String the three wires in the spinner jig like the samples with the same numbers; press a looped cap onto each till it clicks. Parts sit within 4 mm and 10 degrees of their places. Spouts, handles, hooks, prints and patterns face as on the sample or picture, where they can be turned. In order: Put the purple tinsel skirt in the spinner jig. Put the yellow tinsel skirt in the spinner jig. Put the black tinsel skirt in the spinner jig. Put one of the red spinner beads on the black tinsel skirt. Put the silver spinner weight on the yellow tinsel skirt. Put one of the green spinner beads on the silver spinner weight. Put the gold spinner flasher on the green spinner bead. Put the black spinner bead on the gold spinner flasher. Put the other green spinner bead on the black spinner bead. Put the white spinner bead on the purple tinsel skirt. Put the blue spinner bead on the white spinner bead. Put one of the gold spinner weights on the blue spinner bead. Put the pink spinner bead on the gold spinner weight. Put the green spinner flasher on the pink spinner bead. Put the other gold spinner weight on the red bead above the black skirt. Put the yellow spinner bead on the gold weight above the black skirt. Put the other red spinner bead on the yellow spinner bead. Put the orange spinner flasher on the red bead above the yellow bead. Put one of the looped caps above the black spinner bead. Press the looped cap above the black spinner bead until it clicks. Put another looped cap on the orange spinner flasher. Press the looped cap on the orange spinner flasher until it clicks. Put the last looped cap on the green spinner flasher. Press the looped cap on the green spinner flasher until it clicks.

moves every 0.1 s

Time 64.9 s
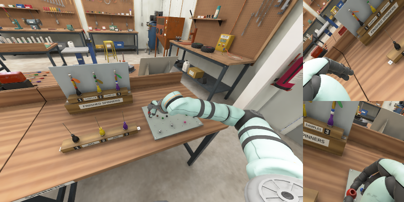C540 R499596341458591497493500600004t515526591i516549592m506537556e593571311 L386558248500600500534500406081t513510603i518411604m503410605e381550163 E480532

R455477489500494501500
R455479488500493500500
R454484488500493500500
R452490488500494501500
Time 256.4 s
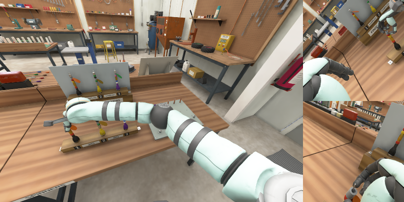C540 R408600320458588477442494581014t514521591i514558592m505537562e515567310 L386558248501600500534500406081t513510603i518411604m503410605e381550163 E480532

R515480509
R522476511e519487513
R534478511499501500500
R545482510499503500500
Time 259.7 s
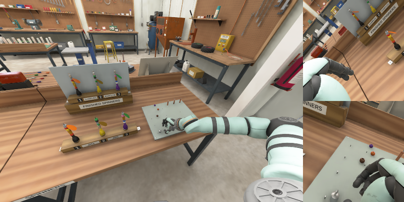C539 R525630342458591493483500599014t514521591i514558592m505537562e613565296 L386558248500600500534500406081t513510603i518411604m503410605e380550163 E480532

R500489499
R500485498500502500500
R501486497500505500500
R501494496500509500500
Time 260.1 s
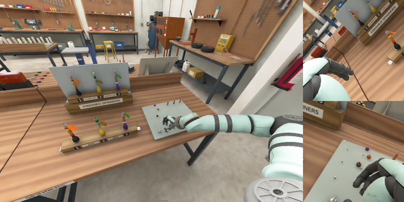C539 R525625341458591495488500599014t514521591i514558592m505537562e613563296 L386558248500600500534500406081t513510603i518411604m503410605e380550163 E480532

R500503496500513500500
R500507497500514500500
R501508498500513500500
R501507498500512500500
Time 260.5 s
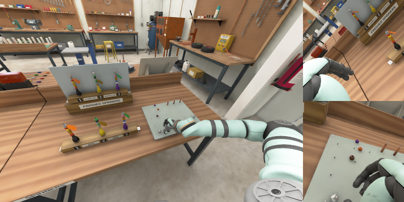C539 R525629341458591503509500600014t514521591i514558592m505537562e612569296 L386558248500600500534500406081t513510603i518411604m503410605e380550163 E480532

R500505498501509500500
R500504498500506500500
R500502498500504500500
hold
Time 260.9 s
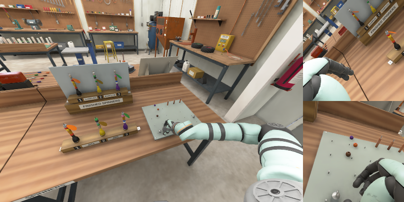C539 R525630340458591507518500598014t514521591i514558592m505537562e610574296 L386558248500600500534500406081t513510603i518411604m503410605e380550163 E480532

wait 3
R500499499
hold
hold
R496501500
R491504501
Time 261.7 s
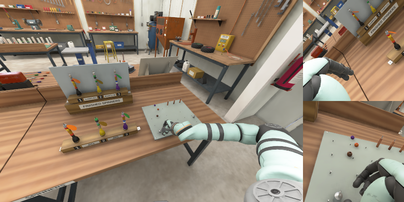C539 R524631340458591507517500598014t514521591i514558592m505537562e609575297 L386558248500600500534500406081t513510603i518411604m503410605e380550163 E480532

R489509501e489511507
R490513501
R494512501
R499509500
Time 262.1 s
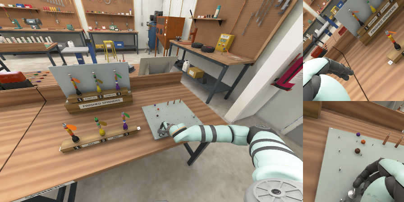C540 R520636341458591507517500598014t514521591i514558592m505537562e606580298 L386558248500600500534500406081t513510603i518411604m503410605e381550163 E480532

R501505498
hold
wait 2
Rt500503500i500497500
Rt500505500i500495500
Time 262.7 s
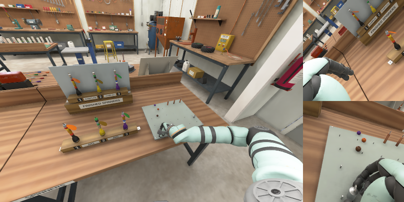C540 R520637341458591507517500598013t514521591i514557592m505537562e605581298 L386558248500600500534500406081t513510603i518411604m503410605e381550163 E480532

hold
Ri501495500
Rt500502500i501495500
Ri501495500
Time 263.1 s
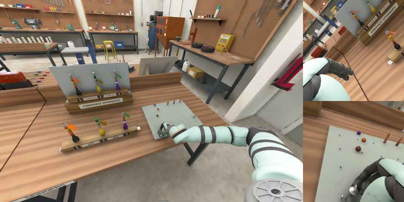C540 R520637341458591507517500598005t515526591i515551592m505537562e605581298 L386558248500600500534500406081t513510603i518411604m503410605e380550163 E480532

Rt500502500i500495500
Rt500503500i500495500
Rt500500499i500498499
Rt501502498i501497497m500500498
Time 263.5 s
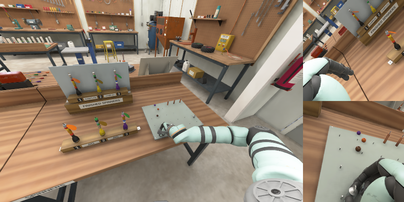C540 R520637341458591507517500598003t514527591i515548593m505537562e605581298 L386558248500600500534500406081t513510603i518411604m503410605e380550163 E480532

Rt501503498i501496497m500500497
Rt501505498i501496498
Rt500503499i500497499m500500497
hold
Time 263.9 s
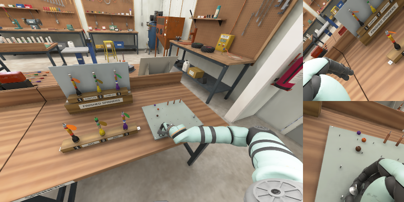C540 R520638341458591507517500598003t515527590i516547592m505537559e605581298 L386558248500600500534500406081t513510603i518411604m503410605e380550163 E480532

Rm500500498
R501497500
R501492500
R500484500
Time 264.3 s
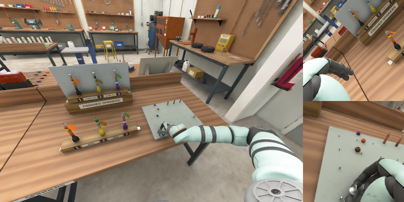C540 R520636341458591508517500598003t515527590i515547592m505537557e606580298 L386558248500600500534500406081t513510603i518411604m503410605e380550163 E480532

R499474499
R497465498500498500500
R488460497500493500500
R478458496500488500500e492478514
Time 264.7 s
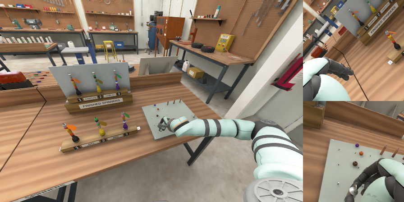C540 R518622341458591506513500599003t515527590i515547592m505537557e606573301 L386558248500600500534500406081t513510603i518411604m503410605e380550163 E480532

R471461495500484500500
R468465494500483500500
R468467494500482500500
R468467494500482500500t500503499i501496498
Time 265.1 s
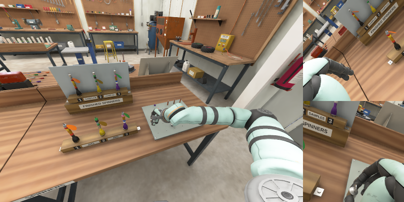C540 R504607338459591495487500599003t515527590i515547592m505537557e600566308 L386558248500600500534500406081t513510603i518411604m503410605e381550163 E480532

R468467494500482501500t500504499m500500499
R467468494500482501500m500500498
R466469493500482500500t501505498i501495497m500500498
R466472493500482500500m500500498
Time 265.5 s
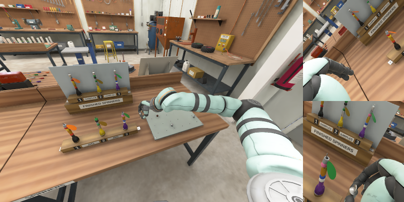C540 R489593335462591484461500592003t514527590i516547592m505537555e589561315 L386558248500600500534500406081t513510603i518411604m503410605e381550163 E480532

R464479493500482501500t500504499i500496498m500501498
R461485493500482501500
R458490492500482501500t500505498i501495498
R457495492500482501500
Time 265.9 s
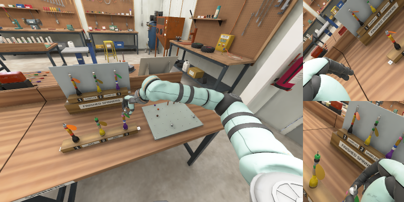C540 R471587332468591473437500577003t514527590i515547592m505538553e574561321 L386558248500600500534500406081t513510603i518411604m503410605e381550163 E480532

R456498491500483500500
R455499491500483500500
R456500491500482501500
R456500491501482501500
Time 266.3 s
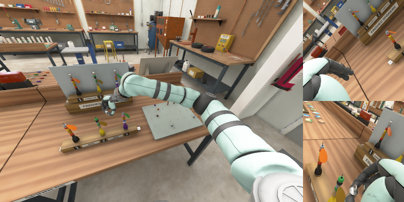C540 R451587328477591465418501557003t514527590i516547592m505538553e554562323 L386558248500600500534500406081t513510603i518411604m503410605e381550163 E480532

R456500491501483501500
R455500491500483501500
R455499492500483501500
R456500492501483500500
